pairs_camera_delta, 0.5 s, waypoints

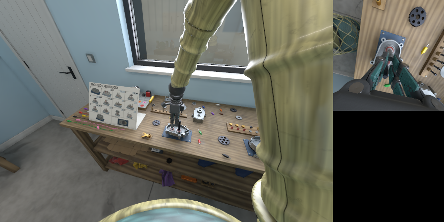R 53 60 717, 0 78 62, 25 -60 76, 14. Base. Camera 618, 0 -79 -62

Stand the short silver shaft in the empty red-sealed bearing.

position x=+1 y=+9 z=+8 grip=-14 | base forward=+0 left=+0 turn_left=+0.0
